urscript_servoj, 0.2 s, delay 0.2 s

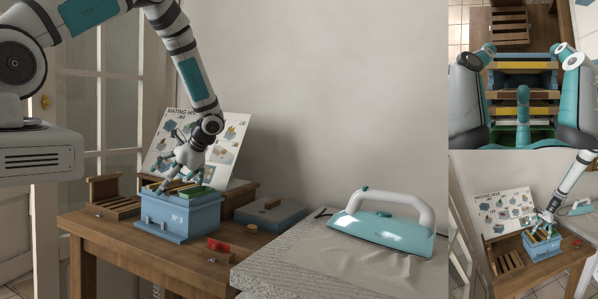R joints -12 48 97 51 47 13, 569 258 948, -12 56 -82, 73 -51 -46, 114, tips 0 -80 147, 76 -24 147, 56 77 144, 12 -16 109, -91 -30 144. Torso joints 793. Base. Camera -25 -698 1227, 63 76 -15, 77 -63 5
servoj([-0.2136, 0.8390, 1.6988, 0.8862, 0.8275, 0.2342])
rq_move(71)
set_thumb([0.000, -0.080, 0.147])
set_index([0.076, -0.024, 0.147])
set_middle([0.056, 0.077, 0.144])
set_ring([0.012, -0.016, 0.109])
set_little([-0.091, -0.030, 0.144])
set_torso([0.793])
set_base([0.000, 0.000, 0.0000])

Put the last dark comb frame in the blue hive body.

servoj([-0.2236, 0.7685, 1.7201, 0.8484, 0.8616, 0.2820])
rq_move(70)
set_thumb([0.000, -0.081, 0.147])
set_index([0.076, -0.024, 0.146])
set_ring([0.012, -0.016, 0.110])
set_base([0.000, 0.000, -0.0001])
